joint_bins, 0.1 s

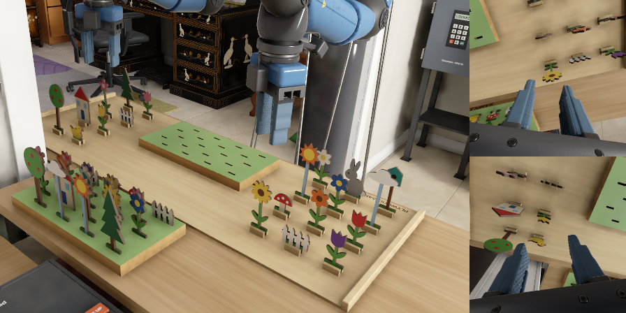R joints 11 14 100 0 -113 -36, 508 -298 201, 2 0 -100, -42 91 -1, 54. L joints 1 25 84 0 -109 -27, 578 226 202, 0 0 -100, 43 90 0, 34. Torso joints 845. Base. Camera 1197 602 516, -72 -52 -45, -61 79 5

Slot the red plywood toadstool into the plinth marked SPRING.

129 125 131 128 128 114 52 128 125 131 128 128 114 54 128 128 128 128
